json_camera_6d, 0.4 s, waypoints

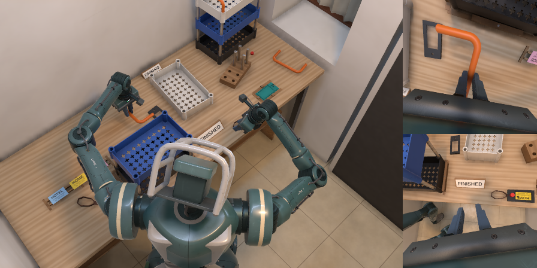R 150 -35 1701, -42 25 87, 54 -71 46, 27. L -316 -95 1823, 0 55 84, -72 58 -38, 13. Base. Camera 2317, 1 -55 -84
{"right": {"position": [0.150, -0.035, 1.701], "rotation": [-0.732, -0.661, -0.164, 0.535, -0.708, 0.462], "gripper": 0.027}, "left": {"position": [-0.316, -0.095, 1.823], "rotation": [0.696, 0.601, -0.394, -0.719, 0.580, -0.384], "gripper": 0.013}, "base": [0.000, 0.000, 0.000]}

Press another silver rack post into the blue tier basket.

{"right": {"position": [0.150, -0.036, 1.700], "rotation": [-0.730, -0.664, -0.161, 0.541, -0.706, 0.458], "gripper": 0.027}, "left": {"position": [-0.316, -0.101, 1.813], "rotation": [0.690, 0.609, -0.392, -0.724, 0.574, -0.382], "gripper": 0.000}, "base": [0.000, 0.000, 0.000]}
